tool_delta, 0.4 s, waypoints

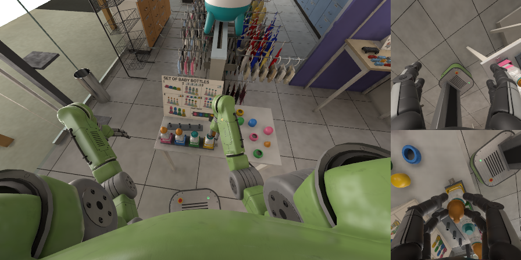R 119 667 358, 1 100 0, -50 0 -87, 27, tips 19 -21 146, 18 21 147, -18 23 147, -18 -22 147. L -425 629 278, 0 100 0, 69 0 72, 126, tips 18 74 147, 18 -74 147, -18 -74 147, -18 74 147. Base. Camera 845, 0 87 50, 100 0 0

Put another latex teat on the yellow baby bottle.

R487504509500499500499t500500500i500500500m500493498r500506499 L500500500 B500500500
